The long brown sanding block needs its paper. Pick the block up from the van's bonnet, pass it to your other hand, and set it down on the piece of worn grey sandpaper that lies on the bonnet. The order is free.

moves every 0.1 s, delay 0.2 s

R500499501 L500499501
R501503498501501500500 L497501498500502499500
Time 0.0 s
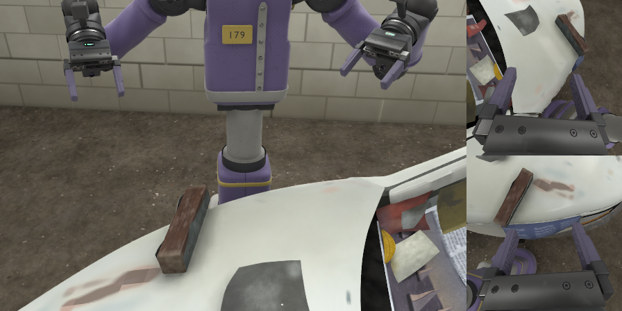C532 R441579424527562427408493461068e422585502 L555571425438548438429497570068e592587493

R503508492504504499500 L492503493500504496500
R508514485507506497500 L486505487500507494500
R515519479509508496500 L481506482500510492500
R522523478509509496500 L478508480500512490500
R528526481509509497500 L477509479500512490500
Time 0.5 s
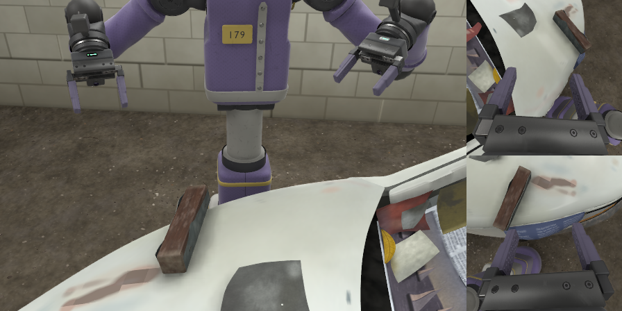C532 R444584419524567430406499467068e420583498 L550573420436553444435502576068e593585489

R534526488510509497500e509507466 L476509479500512490500
R538525495509509496500 L476509479500513489500
R540525500509509496500 L476510480500513489500
R540526505510509496500 L476511480500513490500
R538526509510509496500 L476512479500513490500
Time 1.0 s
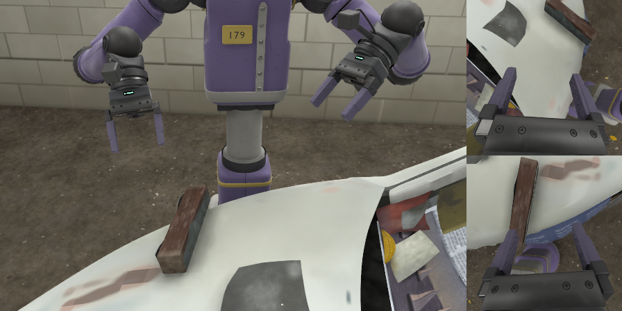C532 R464600410516579441401510487068e425587479 L536579406437567462459513590068e588579465

R534527513511509496500 L477513480500513490500
R526526515511509496500 L478512482500512490500
R516522515509509496500e511507499 L480511485500510491500
R509517513507507497500e501501499 L484510489499508493500
R503512510506505498500e499499498 L488508493499506495500
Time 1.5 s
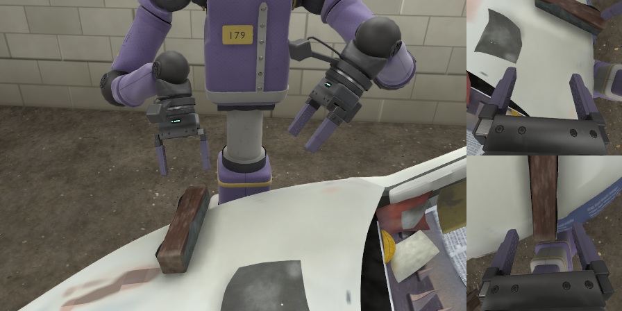C532 R479613416513588454402518505068e438595475 L525586396443578475482517597068e577575452

R501506506504503498500e499499498 L493504496500504497500
hold
hold
hold
hold
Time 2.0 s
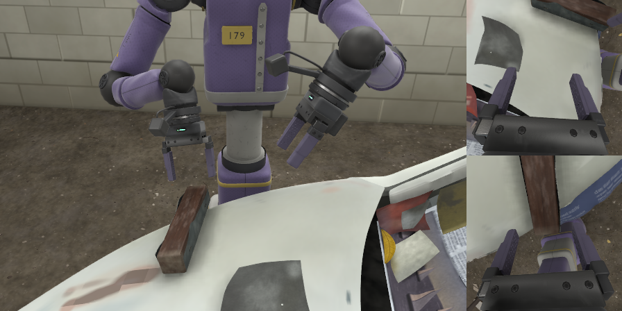C532 R481618419513590459403520514068e437595475 L520589392446582480491518598068e571573447

R500499502
L500499503
R500499502
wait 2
R501501501
R501507498
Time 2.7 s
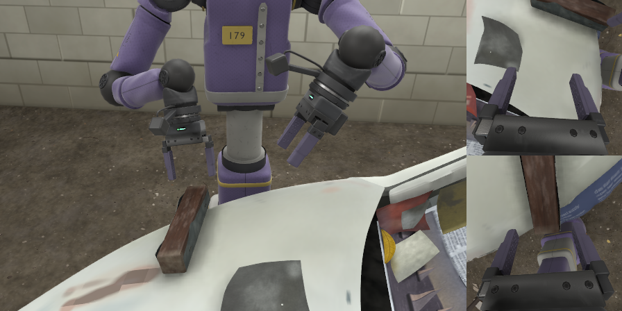C532 R481618419513590459403520514068e437595475 L520589393446582480491518598068e571573447

R501515495
R502520492
R503521491
R502517493
R502512496500499500460
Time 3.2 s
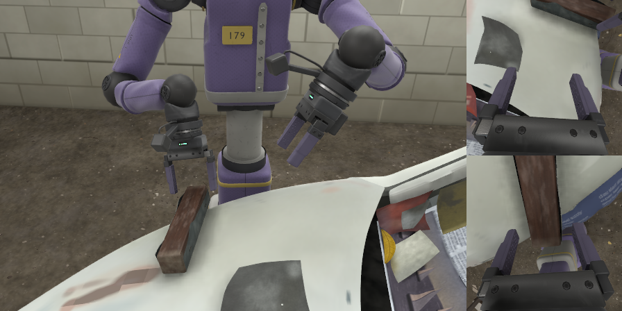C532 R482626415513590459403520514068e439596475 L520589393446582480491518598068e571573447

R501506499500499500460
R501502500499500500460
R500500501499500500460
R500499501500500500460
R500499501500500500460
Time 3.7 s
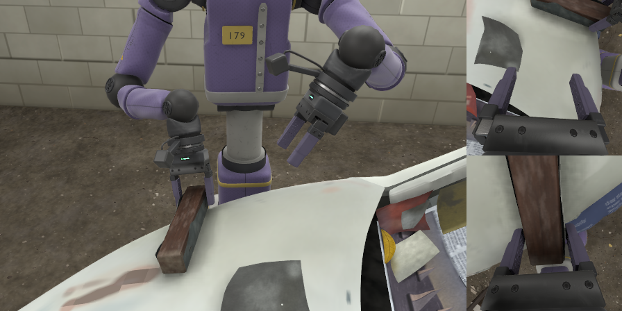C532 R482630413513590459403520513044e440597475 L520589393446582480491518598068e571573447

hold
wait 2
R498490499500499501500 L499500501
R497481497500497501500 L499500500500501499500
R497480495498492501500 L498500499
R496484493496487502500 L497501499500502499500
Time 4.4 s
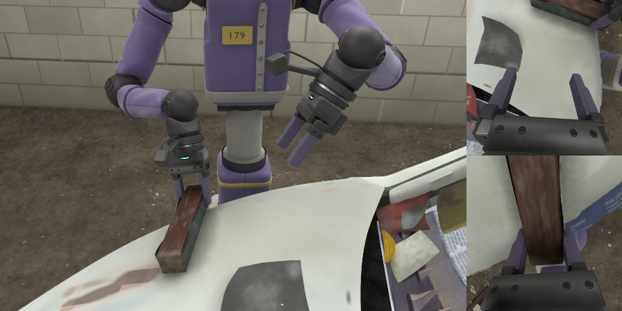C532 R482628413513591460403519512040e439596473 L520589392446582480491518598068e570573447

R496488493496485503500 L497501498499502498500
R497490494496484504500 L497501498499502498500
R498492493496484504500 L497502499500502498500
R498493493496485503500 L497503499500502498500
R498494493496485503500 L497503498500502499500
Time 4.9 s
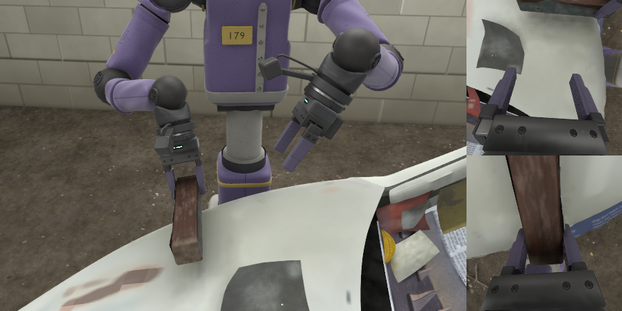C532 R480621409519590460402515487040e435592470 L518590391448583481495519598068e568571446

R498494493496484503500 L497502499500502499500
R497494493496484503500 L497502500500502498500
R497494493497484503500 L497503500500502498500
R497495493497484503500 L497504499500502499500
R498495492496484503500 L498503499500502499500
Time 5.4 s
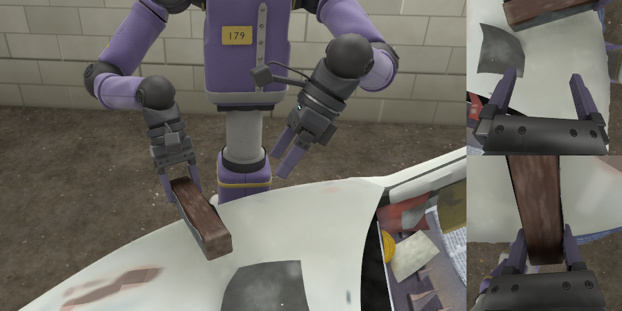C532 R478618404526589461410508457040e432587466 L516592389450585484499518598068e565570444

R498495492496484503500 L498503500500502498500
R498495493496485503500 L498504501499502498500
R498496493496485503500 L498504501499502498500
R498496493496484503500 L498504501
R498496493496484503500 L498504500500502499500
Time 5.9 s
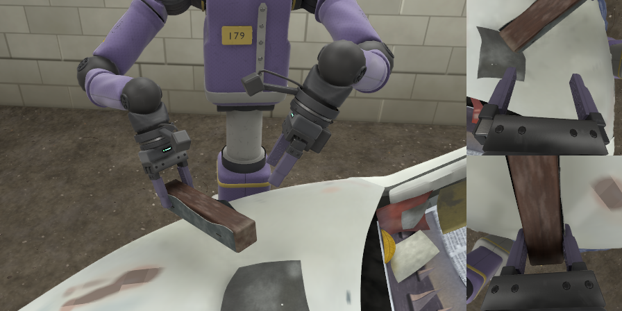C532 R477617399532588466428499431040e431583462 L514594388452586486504519598068e563569443

R498496493496485502500 L499504501500502498500
R498496493496485502500 L498504501500502498500
R498496493496484503500 L498504501500502499500
R498497492496484503500 L499504502500502499500
R498497492497485503500 L499504502500502498500
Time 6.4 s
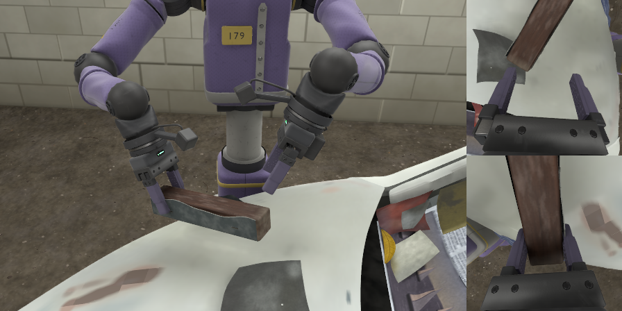C532 R475615394537588472456490411040e432579457 L513597387455588488509518598068e560569442

R498497494497486503500 L499503502
R498497496497488502500 L499503502500501499500
R499498497498491501500 L500503502500501499500
R500498498499494501500
R501498500499497501500 L501500503500501500500
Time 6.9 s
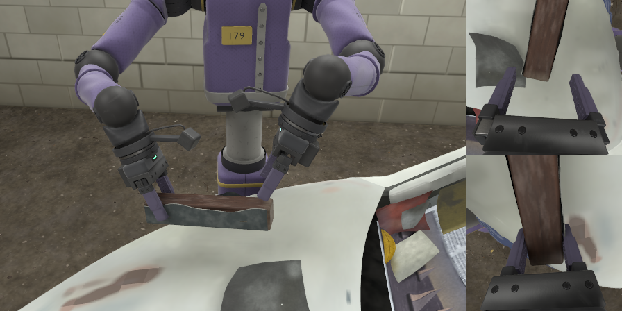C532 R473615390539589477480484403040e434577453 L511600386456589489512518598068e558568441

hold
hold
R501498502500500499500
L501499502
hold
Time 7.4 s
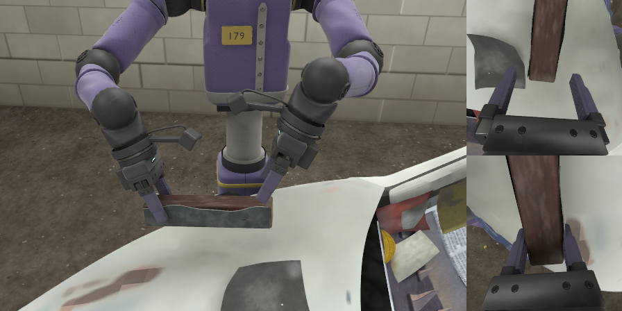C532 R473615389539590478487482402040e435576452 L511600386457590490513517598068e558568441

hold
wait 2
L502499504
R501498503
hold
hold
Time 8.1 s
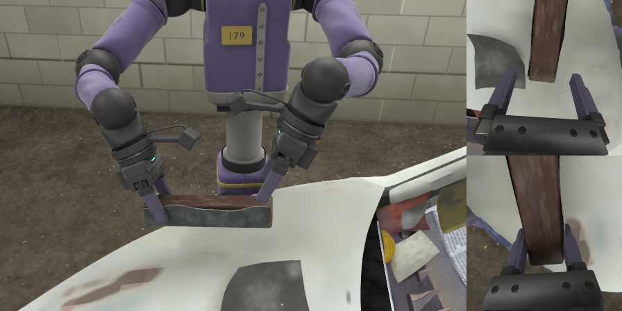C532 R473615389539590479487483402040e435576452 L511600386457590490513517598068e558568441

hold
L498506501
L494514500499500499500
L491518500
L491519500
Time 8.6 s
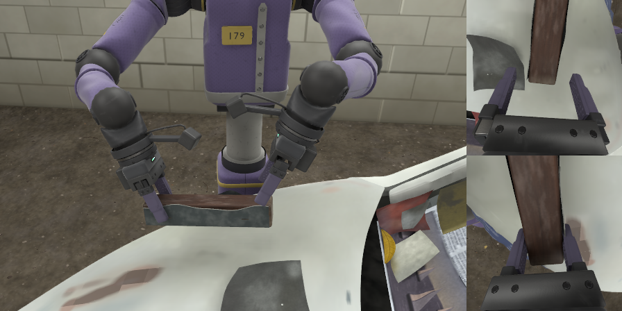C532 R473615389539590479487483402040e435576452 L510602386457590490513517598068e557569441

L493515501
L496511502500500499460
R502498502 L499506502500500500460
L500502502500500500460
L501500503499500500460
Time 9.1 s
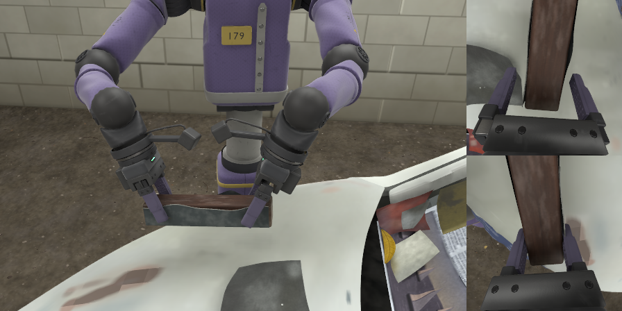C532 R473615389539590479486483402040e435576452 L506611385458590490513517598068e551570441

L501499503499500500460
L501498503500500500490
L501498503500500500490
L501499503500500500490
hold
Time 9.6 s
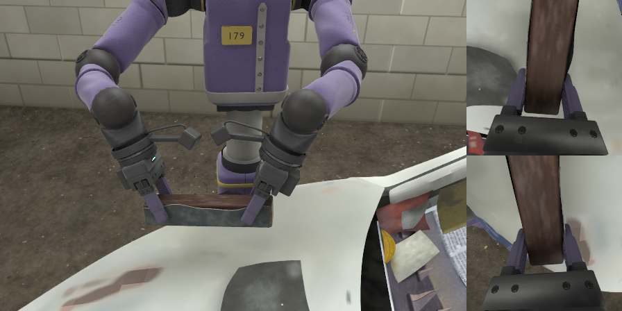C532 R473615389539589479486483402040e435576452 L506612385458590490514518598040e551570441

hold
L502498503
hold
hold
R501499502500500500528
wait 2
L501498503
R500497503
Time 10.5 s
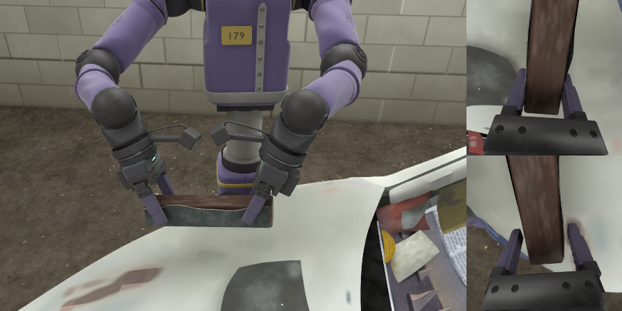C532 R473615389539589479486483402064e435576452 L506612385459591490514517598040e551570441

R496488506
R492478509
R489472514 L503498503500497501500
R488470518 L505497502500494502500
R490476520 L508497500500490502500
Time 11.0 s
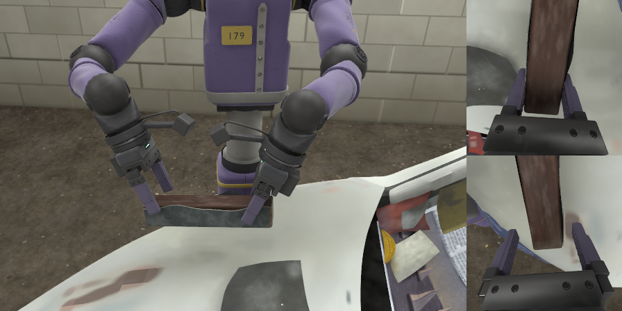C532 R471608391539589479486483402068e432575453 L506612385459591489513517598040e551570441

R493482520 L511496498500486502500
R496489518 L512496496500484502500
R499495515 L511496495500484503500e502504502
R500498509 L511496495500484503500
L511496494500483502500
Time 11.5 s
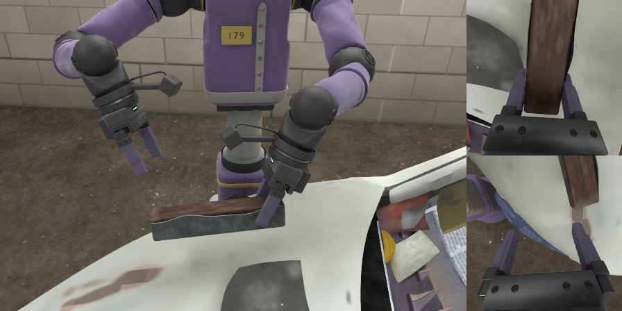C532 R466598401539589478486482403068e423570460 L510611382460589480488517598040e555572443

L510497493500483502500
R501499501500499501500 L510497492500483502500
L510498492500483502500
R501499502500500500500 L509499492500483502500
L508501493500484502500
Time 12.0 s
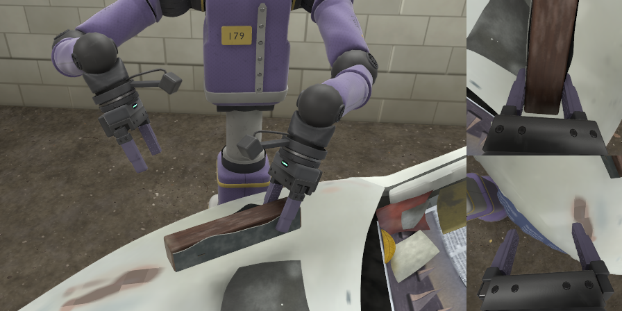C532 R466598402539590479487483402068e422570461 L516610377466588468456516589040e557574444

L508502493500484503500
L507504494500483503500
L506506495500484502500
L505508497500486502500
L504508498499488501500
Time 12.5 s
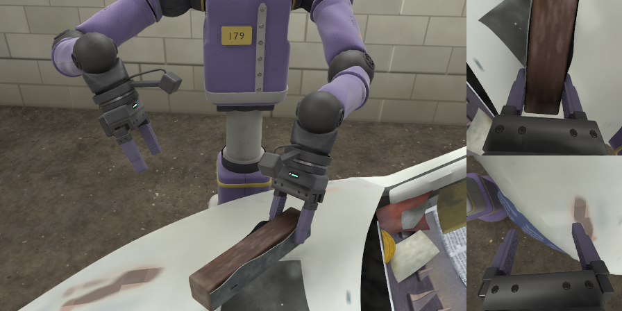C532 R466598402539590479487483402068e422570461 L519612372475588459429513569040e555574443

L503509500499492501500
L502509502500495501500
hold
L502500503
hold
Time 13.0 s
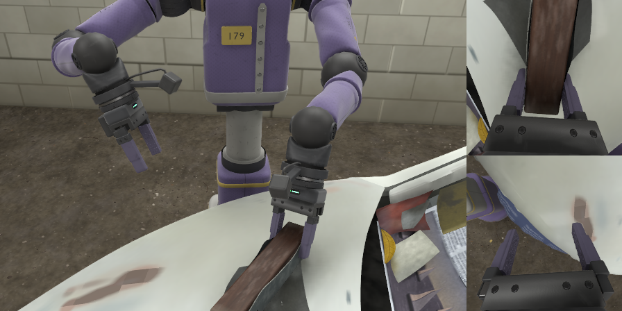C532 R466598402539590479487483402068e422570461 L521618370482588456418511556040e552575444

L501498503499500501500
hold
hold
hold
L501500502
L502503502
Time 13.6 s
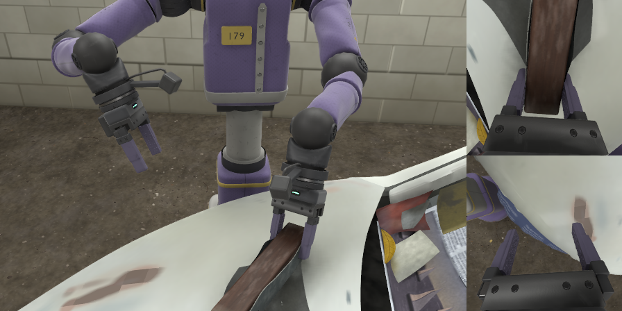C532 R466598402539590479487483402068e422570461 L521618370481588456418511556040e552575444

L502504502
L501504503
L501503503
L502503503
L502505503
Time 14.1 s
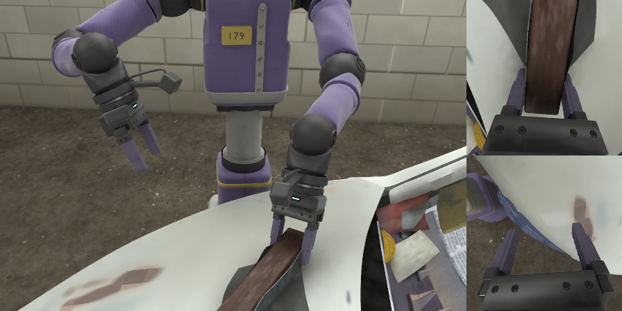C532 R466598402539590479487483402068e422570461 L521621370481588456418511556040e551575444

L501498503
hold
hold
hold
hold
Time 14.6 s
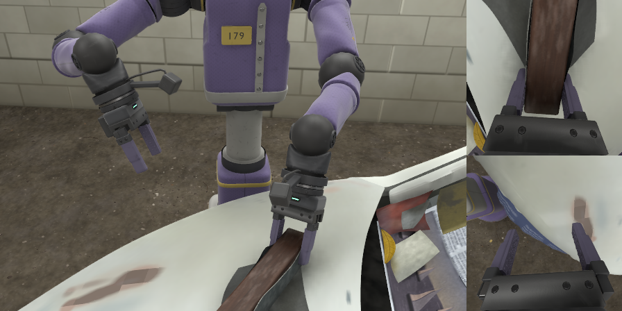C532 R466598401539590479487483402068e422570460 L521621370481588456418511556040e551575444

hold
L502499503500500500528
hold
hold
hold
